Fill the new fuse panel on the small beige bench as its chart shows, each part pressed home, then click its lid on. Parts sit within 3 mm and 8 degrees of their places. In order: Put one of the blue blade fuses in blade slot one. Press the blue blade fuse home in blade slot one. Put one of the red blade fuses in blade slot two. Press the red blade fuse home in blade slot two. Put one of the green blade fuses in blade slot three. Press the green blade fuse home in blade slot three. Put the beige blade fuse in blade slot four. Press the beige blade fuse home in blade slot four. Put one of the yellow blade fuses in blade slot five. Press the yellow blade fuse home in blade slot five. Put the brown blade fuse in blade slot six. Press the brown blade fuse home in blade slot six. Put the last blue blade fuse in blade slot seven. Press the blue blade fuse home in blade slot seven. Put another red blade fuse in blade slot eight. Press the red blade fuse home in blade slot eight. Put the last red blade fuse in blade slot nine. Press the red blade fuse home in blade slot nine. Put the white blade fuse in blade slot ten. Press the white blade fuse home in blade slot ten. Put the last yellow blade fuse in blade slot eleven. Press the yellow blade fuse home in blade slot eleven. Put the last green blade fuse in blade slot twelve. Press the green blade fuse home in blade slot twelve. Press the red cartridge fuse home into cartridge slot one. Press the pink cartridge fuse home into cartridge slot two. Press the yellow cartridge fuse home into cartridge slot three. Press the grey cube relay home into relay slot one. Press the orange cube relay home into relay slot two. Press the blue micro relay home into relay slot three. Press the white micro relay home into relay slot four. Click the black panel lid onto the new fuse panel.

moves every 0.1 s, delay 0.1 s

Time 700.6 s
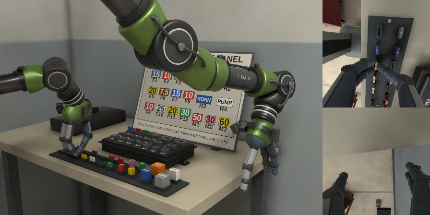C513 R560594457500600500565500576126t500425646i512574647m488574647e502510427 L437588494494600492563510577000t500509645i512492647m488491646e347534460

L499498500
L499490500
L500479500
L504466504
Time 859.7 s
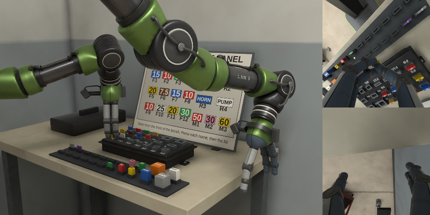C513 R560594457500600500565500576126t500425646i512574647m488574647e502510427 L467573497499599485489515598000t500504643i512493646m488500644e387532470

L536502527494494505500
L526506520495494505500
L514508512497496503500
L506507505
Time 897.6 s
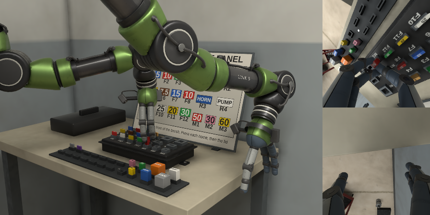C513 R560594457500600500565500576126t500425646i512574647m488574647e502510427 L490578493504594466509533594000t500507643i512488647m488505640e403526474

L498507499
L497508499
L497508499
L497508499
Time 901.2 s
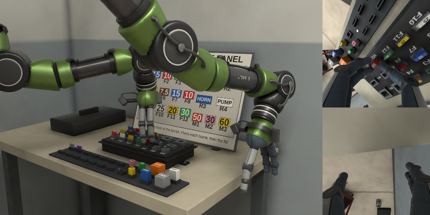C513 R561594457500600500565500576126t500425646i512574647m488574647e502510427 L490579493503594466509533594018t500517645i512481647m488484645e403526474

L499479500i500501500
L497471495
L493473487502500499500
L486482473504500498500t500498499i500502499m500502499
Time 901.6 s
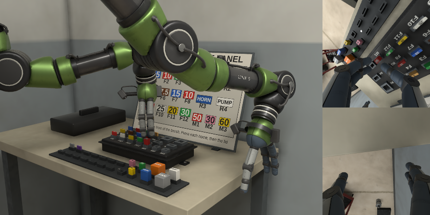C513 R561594457500600500565500576126t500425646i512574647m488574647e502510427 L490573492503594466509533594020t500519645i512482647m488482647e403526474

L479492459505500498500t500492497i500507498m500507498
L476503452505500498500t500497499i500503499m500503499
L477515455506500498500t500491497i500507498m500507498
L482525466505500497500t500504502i500498501m500498501
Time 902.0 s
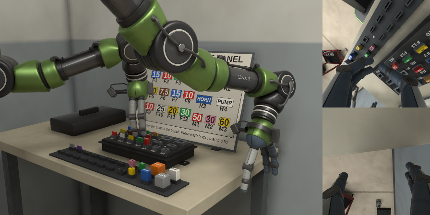C513 R561594457500600500565500576126t500425646i512574647m488574647e502510427 L484571479506596472510527596011t500514644i512486645m488486645e397529469

L489530480505500497500t500503502
L495528491
L498520497502500499500t500502501
L499511499
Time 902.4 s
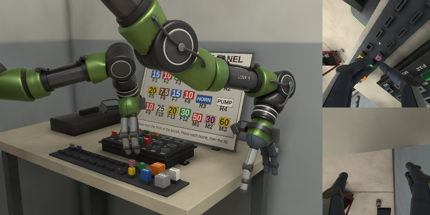C513 R561594457500600500565500576126t500425646i512574647m488574647e502510427 L481581473508597477510522597015t500516645i512484646m488485646e389532465

hold
hold
L498500500
hold
hold
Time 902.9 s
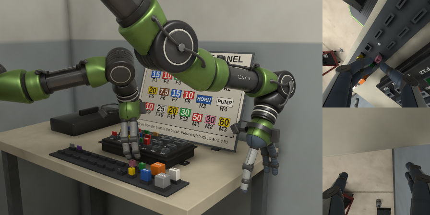C513 R561594457500600500565500576126t500425646i512574647m488574647e502510427 L481582472508597478510521597015t500517645i512484646m488485646e389532465

hold
L499503500
L498506500
L498509500
L498510500
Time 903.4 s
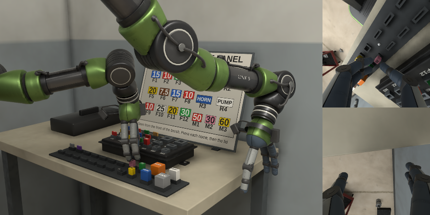C513 R561594457500600500565500576126t500425646i512574647m488574647e502510427 L481584472508597478510521597015t500517645i512484646m488485646e389532465

L499508500
L499505500
hold
hold
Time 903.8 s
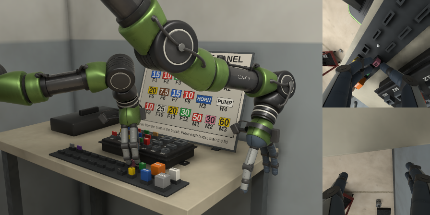C513 R561594457500600500565500576126t500425646i512574647m488574647e502510427 L481586473508597478510521597015t500517645i512484646m488485646e388532465

hold
Lt500495500i500504500m500504500
L498500500
Lt500495500i500505500m500504500
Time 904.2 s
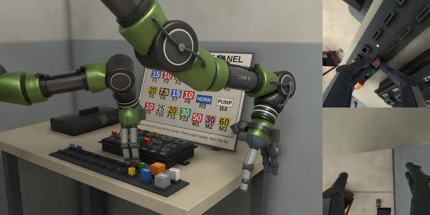C513 R561594457500600500565500576126t500425646i512574647m488574647e502510427 L481587473508597478510521597012t500515646i512485646m488486646e388532465

Lt500495500i500505500m500504500
Lt500499500i500499500m500504500
Li500499500m500504500
Lt500501499m500505500
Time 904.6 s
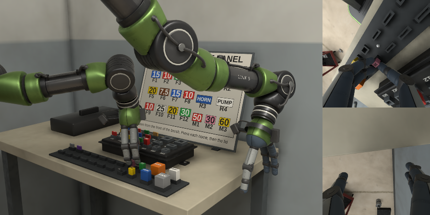C513 R561594457500600500565500576126t500425646i512574647m488574647e502510427 L481587473508597478510521597006t500512646i512487647m488491646e388532465

Lm500505500
Lt500491497i500507498m500505498
Lt500479490i500517493m500513493
Lt500470482i500524488m500519488
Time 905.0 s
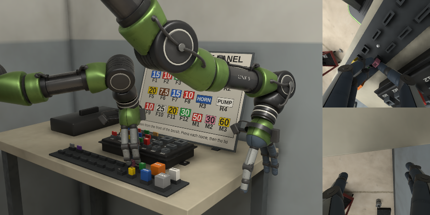C513 R561594457500600500565500576126t500425646i512574647m488574647e502510427 L481587473508597478510521597002t500510645i512487647m488496646e388532465

Li500526486
Lt500475484i500528485m500515491
Li500529485
Lt500475484i500530484
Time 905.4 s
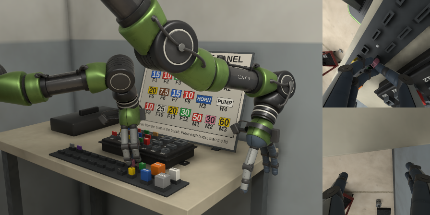C513 R561594457500600500565500576126t500425646i512574647m488574647e502510427 L481587473508597478510521597000t500506643i512486647m488502642e388532465

Lt500474484m500514492
Lt500474483i500531483m500515491
Lt500473483
L499498499t500472482i500532482m500516490
L499491499t500472481i500533481m500516489
L499481500t500471480m500517489
L502468502i500534480
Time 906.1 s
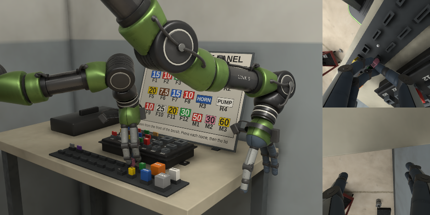C513 R561594457500600500565500576126t500425646i512574647m488574647e502510427 L481585473508597478510521597000t500506643i512487647m488503642e388532465

L506460506t500470479m500517488
L515463515498500501500i500535479m500518488
L524473523496500502500t500469478i500536478
L532485531494500502500
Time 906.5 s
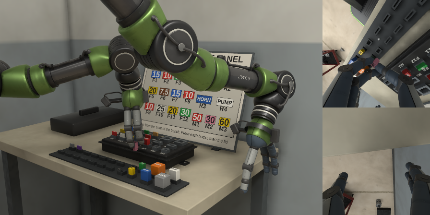C513 R560594457500600500565500576126t500425646i512574647m488574647e502510427 L486573476508597476510523597000t500506643i512487647m488504641e395530466

L535495534493500503500
L530504529493500503500
L521510521494500502500
L510511511496500501500
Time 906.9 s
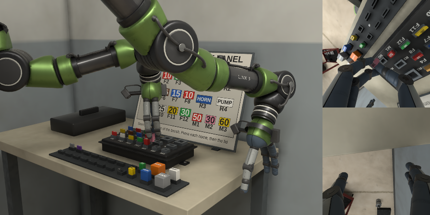C513 R561594457500600500565500576126t500425646i512574647m488574647e502510427 L495573485504595469509531595000t500506643i512487647m488504641e405525471

L503508505
L500504501
hold
hold
